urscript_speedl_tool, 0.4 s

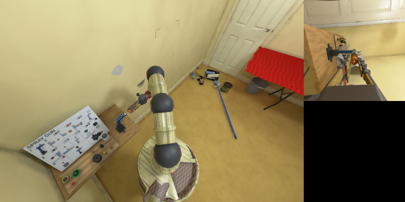R -186 808 506, -67 -1 -74, -2 -100 3, 23. Base. Camera 957, 0 80 59, 100 0 0

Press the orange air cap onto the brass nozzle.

speedl(in_tool([0.003, 0.001, 0.006, 0.00, 0.00, -0.03]), a=5)
rq_move(225)
set_base([0.000, 0.000, 0.000])
